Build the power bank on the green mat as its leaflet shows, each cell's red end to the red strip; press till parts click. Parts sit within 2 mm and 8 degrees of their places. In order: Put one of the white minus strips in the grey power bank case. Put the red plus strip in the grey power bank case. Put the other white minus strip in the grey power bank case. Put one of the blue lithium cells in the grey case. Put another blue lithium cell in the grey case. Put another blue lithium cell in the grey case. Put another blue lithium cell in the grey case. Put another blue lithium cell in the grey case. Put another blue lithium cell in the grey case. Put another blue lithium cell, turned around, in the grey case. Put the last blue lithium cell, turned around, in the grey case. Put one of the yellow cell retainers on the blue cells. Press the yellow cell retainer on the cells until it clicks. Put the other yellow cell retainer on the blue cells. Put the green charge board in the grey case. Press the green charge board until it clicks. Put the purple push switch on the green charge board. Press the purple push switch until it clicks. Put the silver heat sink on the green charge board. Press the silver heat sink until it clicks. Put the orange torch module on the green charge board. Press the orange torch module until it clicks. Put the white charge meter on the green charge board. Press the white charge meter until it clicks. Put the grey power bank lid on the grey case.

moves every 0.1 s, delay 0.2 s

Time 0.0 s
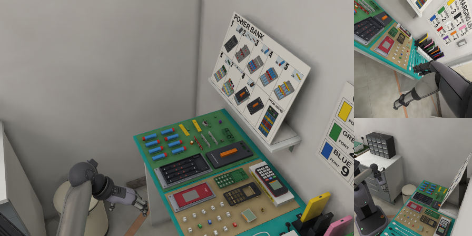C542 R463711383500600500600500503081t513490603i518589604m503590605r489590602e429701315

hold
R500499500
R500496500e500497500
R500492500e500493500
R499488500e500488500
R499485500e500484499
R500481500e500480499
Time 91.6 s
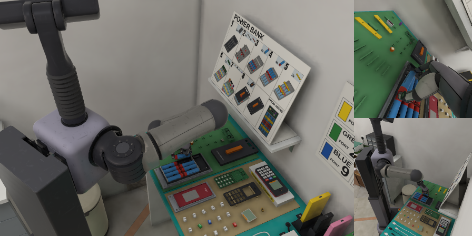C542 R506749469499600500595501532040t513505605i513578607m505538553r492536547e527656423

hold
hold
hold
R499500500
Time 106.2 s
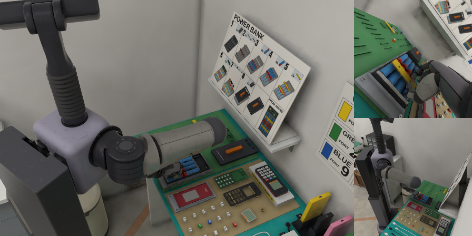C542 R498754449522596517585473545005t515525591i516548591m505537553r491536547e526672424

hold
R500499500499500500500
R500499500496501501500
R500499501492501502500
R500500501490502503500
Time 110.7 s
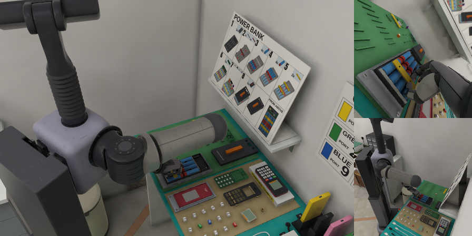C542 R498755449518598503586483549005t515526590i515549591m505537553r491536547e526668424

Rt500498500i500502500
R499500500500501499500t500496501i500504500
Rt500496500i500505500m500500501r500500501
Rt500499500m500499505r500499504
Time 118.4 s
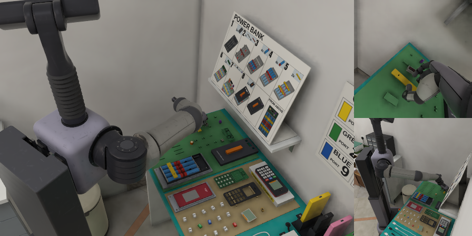C542 R524757522493599515594501534013t514522590i514557591m506537562r492534556e509675441

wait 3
R499504503501500499500
R499508506502500499500
R499511506
R499510503
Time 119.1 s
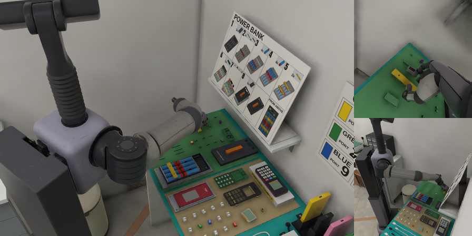C542 R524758523494599516594500534013t514522590i514557591m506537562r492534556e507677442

hold
R499502500
hold
hold
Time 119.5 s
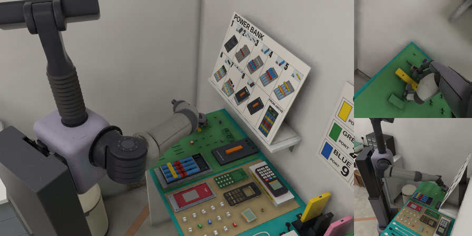C542 R524761523494598516594500534013t514522590i514557591m506537562r492534556e505679443

hold
Rt500505500i500495500
hold
hold
Ri500495500
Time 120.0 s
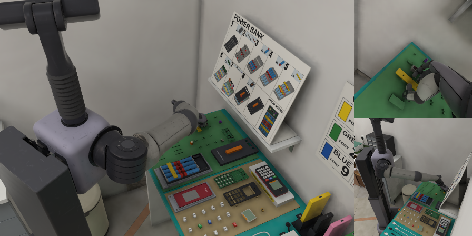C542 R524761524494598517594500534008t514525590i515554591m506537562r492534556e505680443

hold
Rt500501500i500495500
Rt500499499i500499499r500500499
Rt501502498i501497498m500500499r500500498
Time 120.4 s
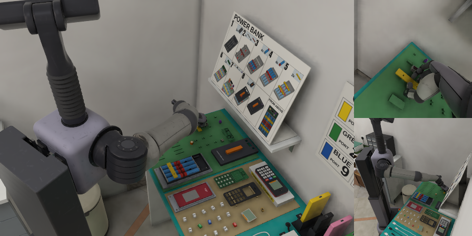C542 R524761524494598517594500534005t514526591i515550592m506537562r492534556e505680443

Rt501505497i501496497m500500497r500500497
Rt501505498
R499494498t501506498i501495498m500500497r500500498
R498483496m500500497r500500498
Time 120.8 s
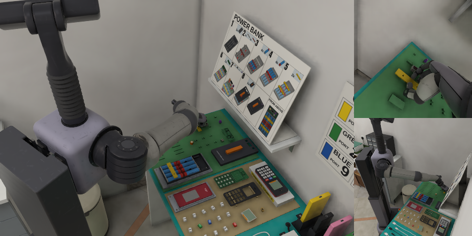C542 R524761524494598517594500534005t515526590i515550591m506537560r492534553e505680443

R497476485i501494498r500500498
R494474466500499500500m500500497r500500498
R490480449500498500500
R487487438500498500500m500500498r500500498e539474463
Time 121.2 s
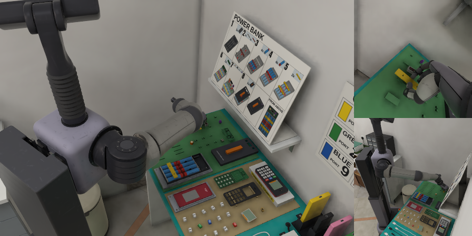C542 R523755519494598517594500534005t515526590i516550592m506537557r492534551e513672439

R486493435500498500500m500500498r500500498
R485497434500498501500
R486499435499498501500
R486500435499498500500m500501499r500501499
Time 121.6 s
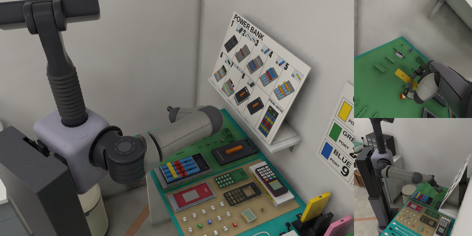C542 R518751496494598517593499537005t515526590i516550592m506537554r492534549e526663425

R486500435499498500500e519497460
R486500436500498500500
R487502444
R489505457499499500500r500501499
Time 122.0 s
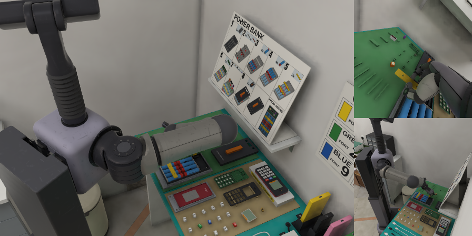C542 R514751473493598517592499539005t515526590i516550592m506538553r492535548e533661411

R493505473
R496504487
hold
R499500499
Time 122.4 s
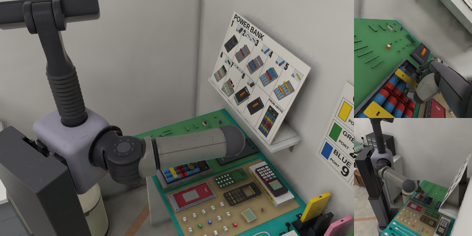C542 R511753461493598516592500540006t515526590i516550592m506538553r492536547e535662405

hold
hold
R499500500501501500500
R500502500504502499500
R500504499505503499500
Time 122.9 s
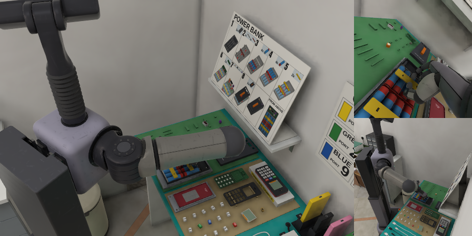C542 R511753461493598516592500540006t515526590i516550592m506538553r492536547e535662405

R500505499
R500505500501501499500
R499505501
R499506501
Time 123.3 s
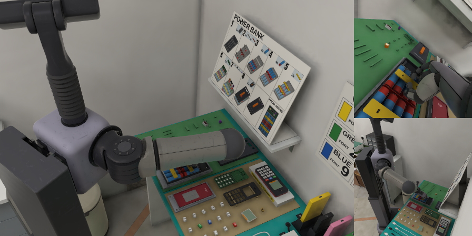C542 R512755460495598521593497537006t515526590i516550592m506538553r492536547e535664405

R499506500
R499499500
hold
hold
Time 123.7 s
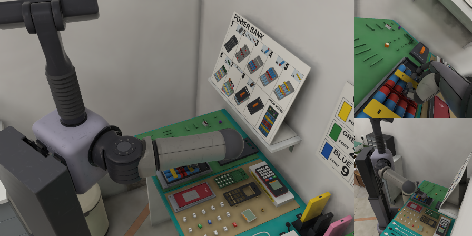C542 R511755460495598521593497537006t515525590i516550592m506538553r492536547e535665405

hold
hold
hold
R499500500t500511496i501490494m500500501r500500501
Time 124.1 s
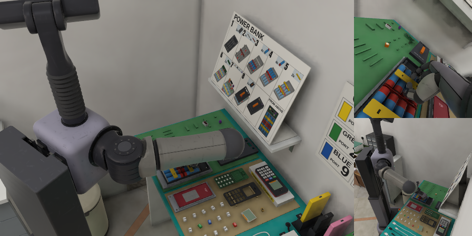C542 R512755460495598521593497537006t515525590i516550592m506538553r492536547e535665405

R499502500t501518491i503484489
R499504500t502522488i504481486
R499506500i505481485m500500499r500501500
R499507501t503522487i505480485
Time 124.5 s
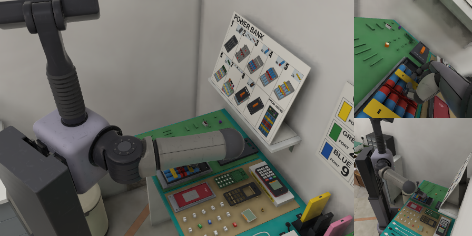C542 R511755460495598521593497537005t515526591i515550592m506538554r492536548e535665405

R499509501t502522487r500501499
R499511501
R499512500
R499513500
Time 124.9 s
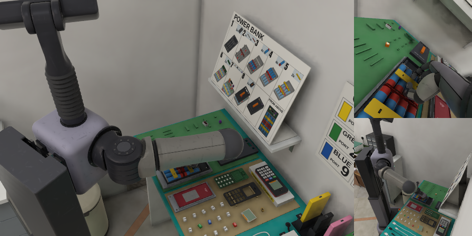C542 R511756461495598522593496537006t515526590i515550592m506538553r492537547e535665406

R500500502
R500500501
hold
hold
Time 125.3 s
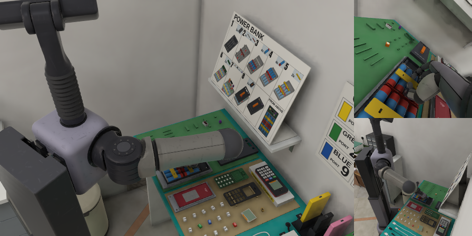C542 R511756461495598521593497537005t515526590i515550592m506538553r492537547e535665406

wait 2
R500500500t502516492i503485491
R500498500t500505498i501495498
R500490501t500499500i500501500
R503482505t499497500i499503500
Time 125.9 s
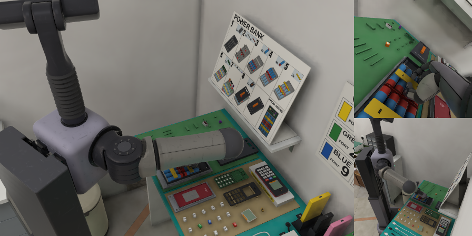C542 R511756460495598521593497537005t515526591i515550592m506538553r492537547e535665406

R516482517t500496500i499505500
R529490530499500500500t500497500i499506500m500499504r500498503
R539497540498501500500t500499500m500498506r500499504e498492510
R543499544498502501500m500498506r500499504
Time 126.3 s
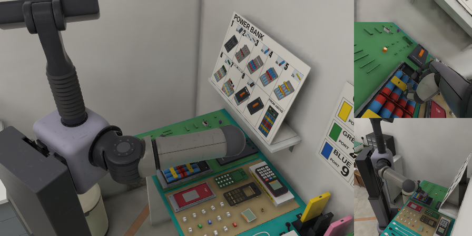C542 R518751467495598520593497537011t515522591i514555592m506537555r492536548e535660405

R544500544m499500505r500499505
R543500543499502500500m499501504
R543500543499502500500r500499504
R543500544
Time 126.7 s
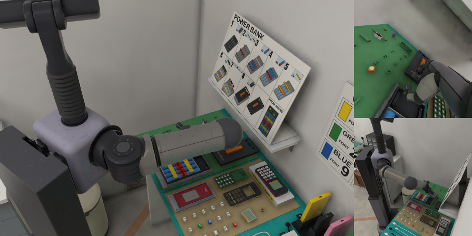C542 R535751483494598518594499535011t514523591i514556592m505536561r492534554e533659412

R543500544499501500500
R542501543499501500500e484518528
R538504538
R533509533500501500500
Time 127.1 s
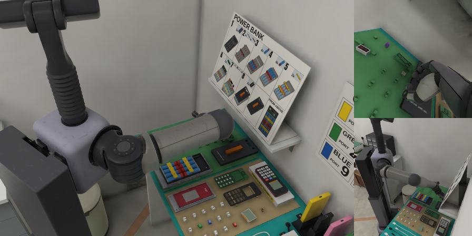C542 R550752499494598516594500533011t514523591i514556592m505537562r492534555e528662422

R525512524
R517513517500501499500
R509509509
hold
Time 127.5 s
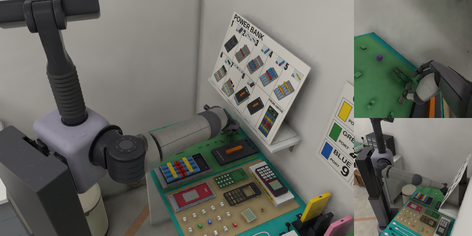C542 R559756508494599516595501533011t514523591i514556592m505537562r492534556e520672431

hold
hold
hold
hold
R498501500
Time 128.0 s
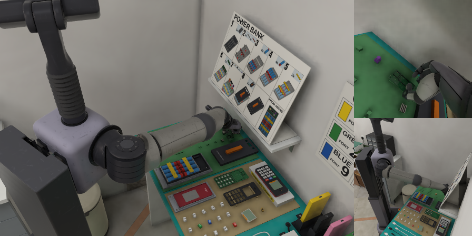C542 R560757508494599516595500532011t514523591i514556592m505537562r492534556e519675432

R496503501
R495504502
R495504503
R496504503
R497505502
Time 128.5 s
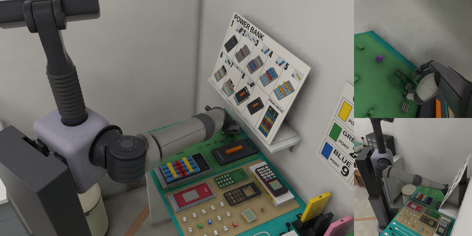C542 R559758509494599516595500532011t514523591i514556592m505537562r492534556e517676433

R497506501
R498505501
R498505501501500500500
R499503500
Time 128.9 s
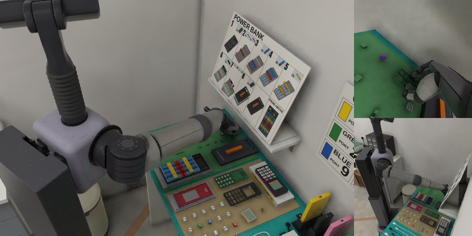C542 R558761509494599516595500532011t514523591i514556592m505537562r492534556e516679434

R499499500500500500500
hold
R499499500i500499500
Rt500501500
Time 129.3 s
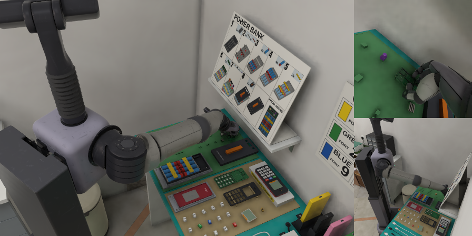C542 R558761510494598516595500532011t514523590i514556592m505537562r492534556e515679434

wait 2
Ri500499500
R499499499t500504500i501495500
hold
Rt500504500i500500499
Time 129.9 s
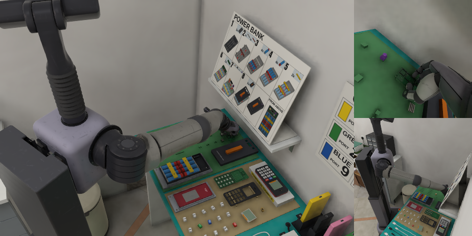C542 R558761510494598516595500532008t515525590i515554592m505537562r492534556e515679434

Ri499502500
Rt500497500i500499500
Rt500499499i500496499r500500499
Rt500502498i501493498m500500497r500500497
hold
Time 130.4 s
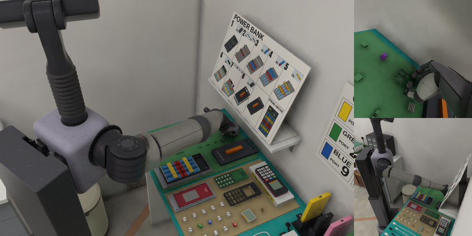C542 R558761510494599516595500532006t515526590i515552591m505537562r492534555e516679434

hold
Ri501495498m500500497r500500498
Rt501504498r500500498
Rr500500498
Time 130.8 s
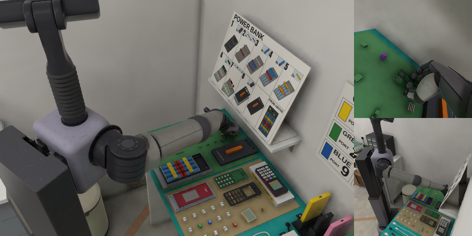C542 R558761510494598516595500532006t514526590i515551591m505537559r492534552e516679434

Rm501500497r500500498
hold
R498493499r500500498
R497484498m500500498r500501498
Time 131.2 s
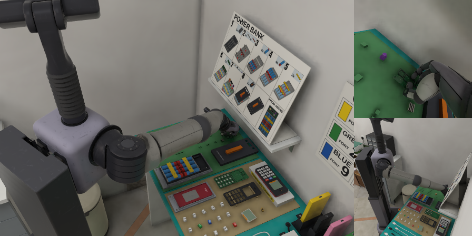C542 R558761510494598516595500532006t515526590i515551591m506537555r492534550e515679434

R491478490
R481476476500499499500
R471480464500498500500
R466485456500497500500m500501499r500501499
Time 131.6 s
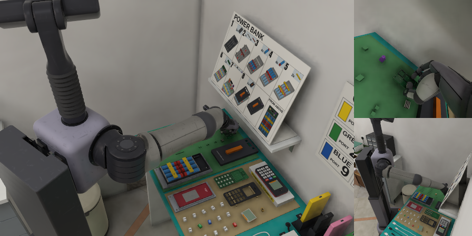C542 R554754505495599516594499533006t515526590i515551591m506537553r492535548e522670430

R463491453500497500500e523477464
R462496453500497500500
R461498454500497501500
R462499454500497501500
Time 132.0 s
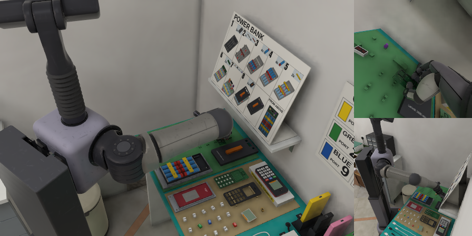C542 R543751490495598517593499536006t515526590i515551591m506538552r492536547e530659417

R463501455
R465503457500498500500
R471507465e506506481
R479510475
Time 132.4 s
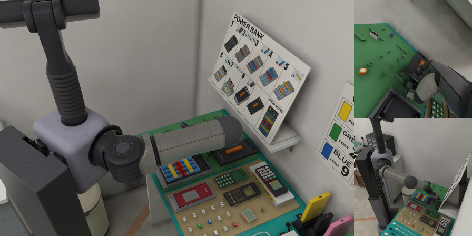C542 R530752474494598517592499539006t515526590i515551591m506538552r492536547e534657408

R487510486
R493506494
hold
hold
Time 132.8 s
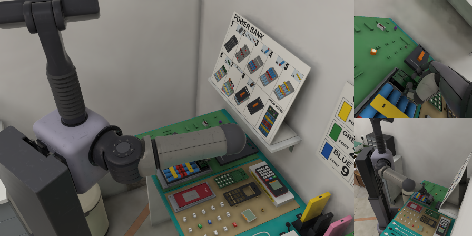C542 R525755467494598517592499539006t515526590i515551591m506538552r492536547e535660405

hold
R500502500499499503500
R501504500498499506500
R501506500498499506500
R500505500499499504500
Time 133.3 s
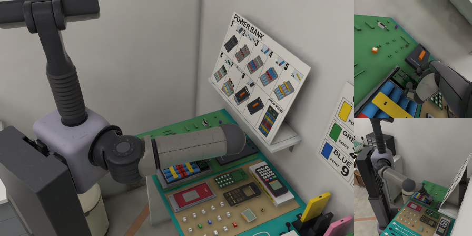C542 R525756467491598516592502540006t515526590i515551591m506538552r492536547e535660404

hold
R499501500500500501500
hold
hold
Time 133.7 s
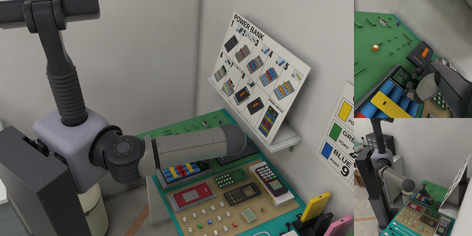C542 R525757467486598514591507541006t515526590i515551591m506538552r492536547e535660404

hold
Rt499502499i500497499
Rt500499500i500499500
Rt500498500i500502500
hold
Rt500499500i500503500
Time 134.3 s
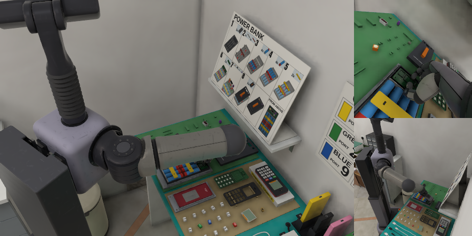C542 R525757467486598514591507540007t515525590i515550592m506538552r492536547e535660404

Rt500501500m500499504r500499504
R499499500m500498506
R499497500m500499507r500499504
R499497501499491497500m500500505r500499504
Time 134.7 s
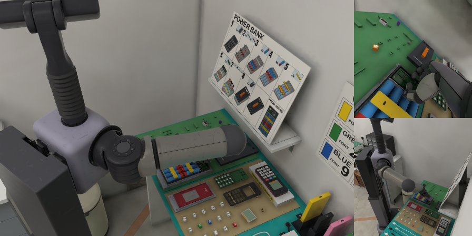C542 R525757467486598514591507540008t515524590i515553592m506537554r492535549e535660404

R498497503496475492500m500500504r500499504
R497497504493460488500
R497497505492453486500r500500502e498485505
R498498504494461488500e498487505
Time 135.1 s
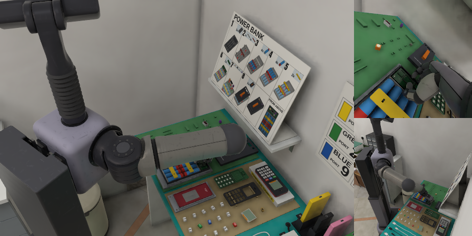C542 R525757467489599510583503556008t515525590i515554592m506536561r492534554e535657405

R499499502496477493500e499493502
hold
hold
Rm500501501
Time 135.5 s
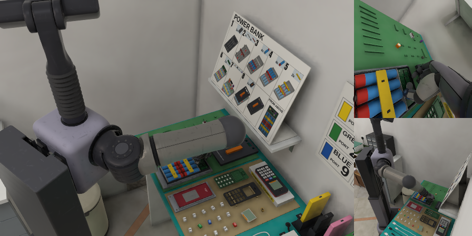C542 R525756468500600500552500585007t515525590i515554592m506536562r492534555e534654406

hold
R499499500
Rt500504500i500496500
Ri500495500
Ri500495500
Rt500502500i501495500
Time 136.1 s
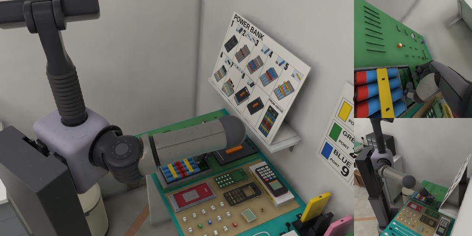C542 R525756468500600500552500585004t515527590i515551592m506537563r492534555e534654406

Ri501495500
Rt500502501i501495500
Rt499503501i500496500
Rt500504500
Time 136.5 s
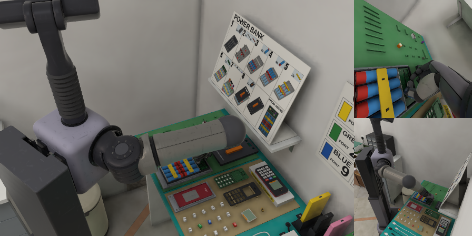C542 R525756468500600500552500585000t515530591i516544592m506537563r492534555e534654406

Rt500505500
Rt500505500
Rt500502499
R499502500t500502498i501496498m500500499r500500499
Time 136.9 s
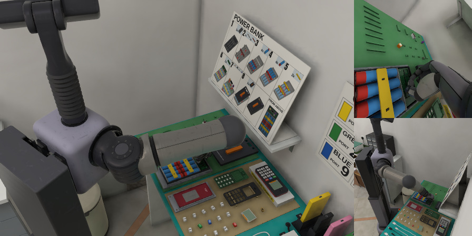C542 R525756468500600500552500585000t515534591i516543592m506537563r492534555e534654406

R499504500m500500497r500500498
R499506500r500500497
R499506500m500500497
R499506500m500500497r500500498
